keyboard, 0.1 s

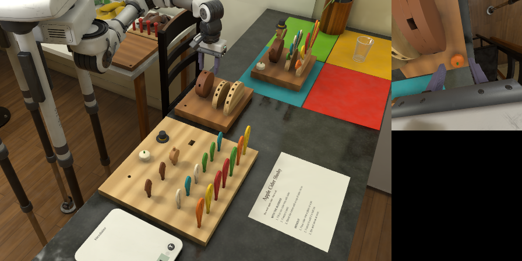R 61 754 1149, 0 100 1, -88 0 48, 50. Base. Camera 844, 1 68 73, 100 -2 0

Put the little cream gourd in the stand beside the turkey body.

> a6 r17 s13 z4
